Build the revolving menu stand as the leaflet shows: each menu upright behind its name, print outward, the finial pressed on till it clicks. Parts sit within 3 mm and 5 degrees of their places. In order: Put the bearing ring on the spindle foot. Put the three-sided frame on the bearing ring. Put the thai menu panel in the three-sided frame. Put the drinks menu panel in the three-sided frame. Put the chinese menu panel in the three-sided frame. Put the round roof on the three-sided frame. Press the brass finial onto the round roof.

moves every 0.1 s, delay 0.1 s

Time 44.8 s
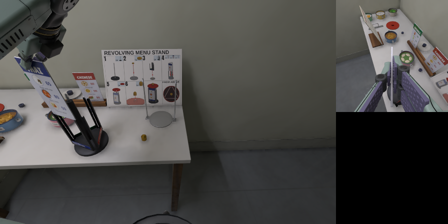C542 R412540342429565526534500594002e418540255

R501501500
hold
hold
R499506500
R499515500
R499528500e496507492
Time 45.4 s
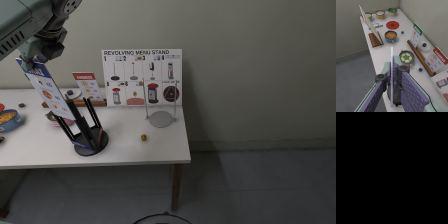C542 R413542342429565526534500594002e418539254

R500537500e497504487
R500541500e496507488
R500542500
R500543500
R500542500e496510494
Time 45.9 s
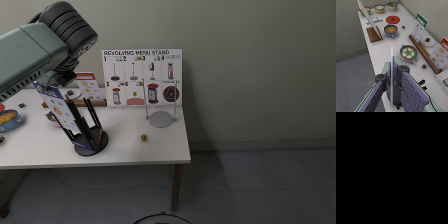C542 R412560342429565526534500594002e415544249

R500540500e500501492
R500537500e499503494
R500526500
R500515500
hold
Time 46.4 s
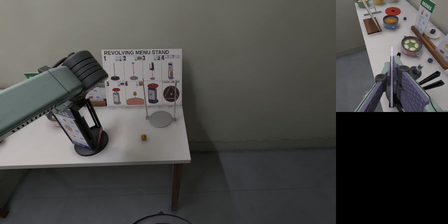C542 R412579342429565526534500594002e414548246

hold
hold
R500500500500500500510
hold
hold
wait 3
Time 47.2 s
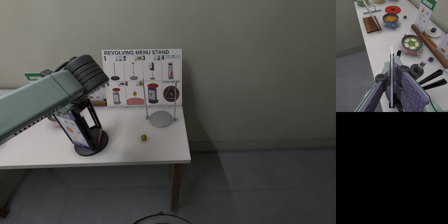C542 R412581342429565526535500594002e414548247

hold
hold
hold
hold
hold
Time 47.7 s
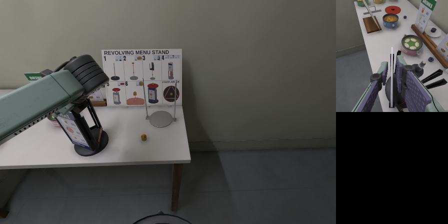C542 R412581342429565526535500594016e414548247

hold
R502491499
R504481498
R507472497
R508467497
R509463497
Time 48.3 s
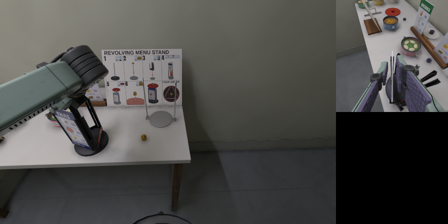C542 R414574341429565526535500594016e415545246

R507464498500500500510e504490505
R505467498e502495507
R502474499e500500509
R500486500e500501506
R500495501e500501503
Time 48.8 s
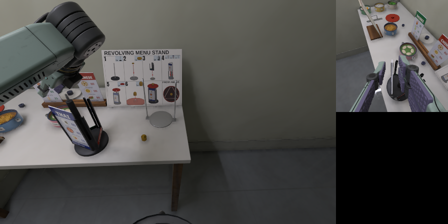C542 R417557340429566526535500594026e417541249

Re500500501
hold
hold
Re497508505
Re495514508
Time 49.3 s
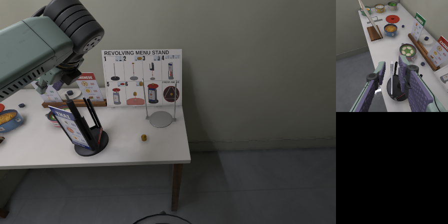C542 R417556340429565526535500594026e416542250

hold
hold
hold
hold
B501503500
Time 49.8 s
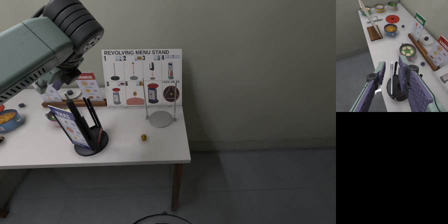C542 R417556341429565526535500594026e415545252

B502507500
B503512500
B504517500
B504521500
B505525499
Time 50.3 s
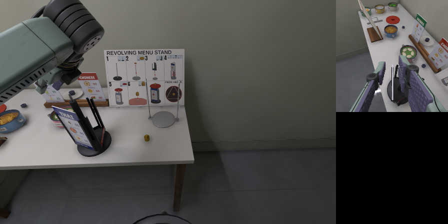C542 R417555340429565526535500594026e414545252

B506528499
B507532499
R499501500 B507535500
B508538500
B508539500
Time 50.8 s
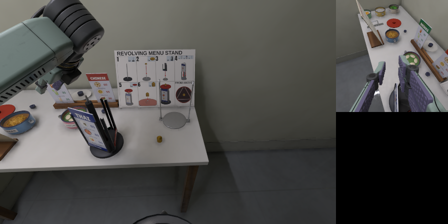C542 R417556340429565526535500594026e415545252

B509542499
B510544499
B510545499
B510546500
B509546500
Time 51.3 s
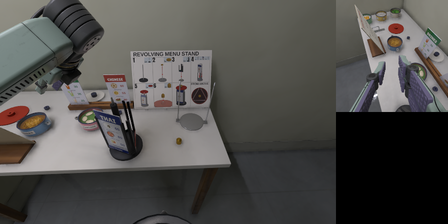C542 R417556340429565526535500594026e415545252

B510546499
B509545499
B510545499
B509542500
B509540500
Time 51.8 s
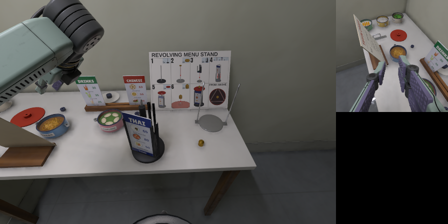C542 R417556340429565526535500594026e415545252

B508538499
B507535499
B507532500
B506529500
B505526500
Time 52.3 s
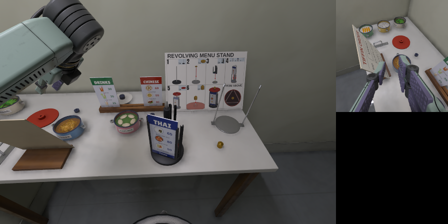C542 R417556340429565526535500594026e415545252

B504522499
B504518500
B503513500
B502508500
B501504500
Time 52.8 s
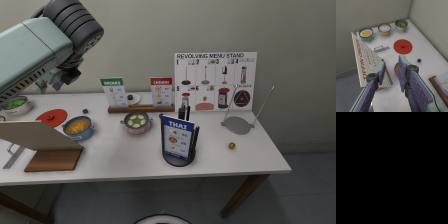C542 R417556340429565526535500594026e415545252

hold
hold
R505502513500498500500e506488511
R511504527500495500500
R517506540500493500500e516479544
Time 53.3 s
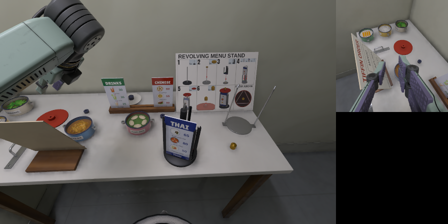C542 R418556342429565526534500594026e416543253

R519508547500492500500e521482553
R520508551500492501500e524488559
R521508553500491501500e527496562
R522508552501491501500
R522508552501491500500
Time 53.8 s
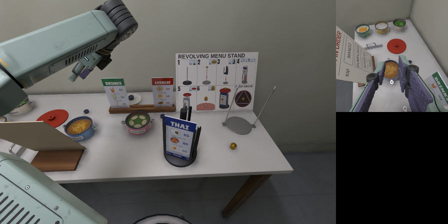C542 R428560369425565512517501599026e431536287

R521508552501492500500
R521509552501492501500
R521510552501492501500
R521512550500492501500
R515519536500495501500
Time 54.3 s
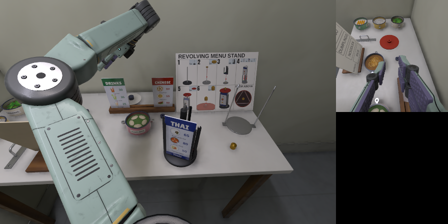C542 R438564393424565501502500600026e449540311

R509524521501498501500
R502518509
hold
hold
hold
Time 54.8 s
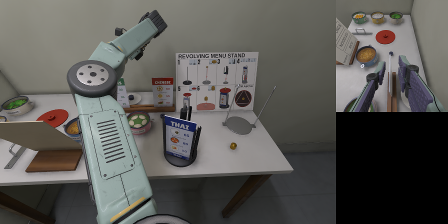C542 R443572404423564497496500600026e460546321

hold
hold
R499500499
hold
hold
hold
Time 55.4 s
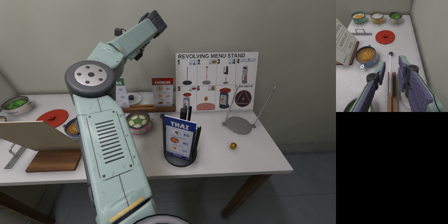C542 R442572403423564498497500600026e459546321

R497511501
R493521501
R491527501
R492524500
R493520499
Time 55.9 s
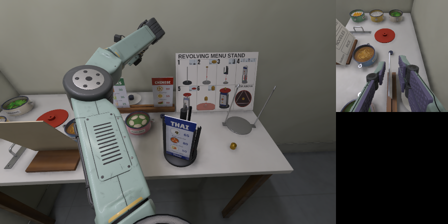C542 R440579404423564498497500600026e457549320

R494517500
R496513500
R498509500
hold
hold
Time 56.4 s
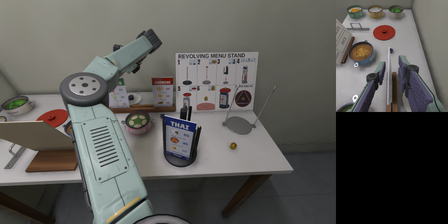C542 R437587404423564498497500600026e454553320

R500500500500500500474
hold
hold
hold
hold
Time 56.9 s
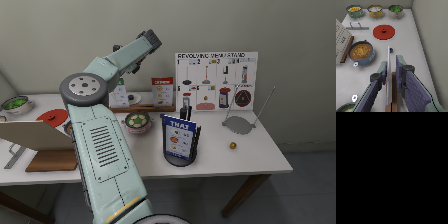C542 R437587404423564498497500600012e454553320

hold
hold
hold
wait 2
R500491500
R500482500
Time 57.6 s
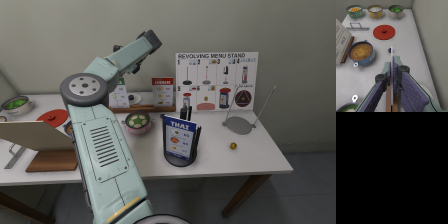C542 R437587404423564498497500600002e454553320

R500472500
R500469500500501500500
R500468500500506500500
R501470500500513500500
R502474499500517500500
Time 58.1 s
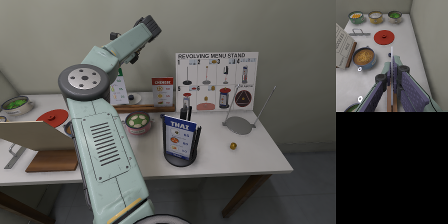C542 R437574404424564500500500600002e456546319

R505476497500518500500
R510482493500518500500
R515485489500519500500
R517488485500519500500
R519490484499519499500e477495474
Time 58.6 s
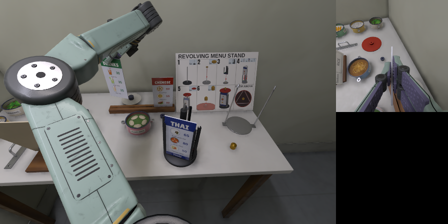C542 R442562400428564528536500593002e443537303

R520491484499519499500e477504478
R520491485500518499500e479506480
R519490485500518500500
R520489484500519500500
R520490484499519500500
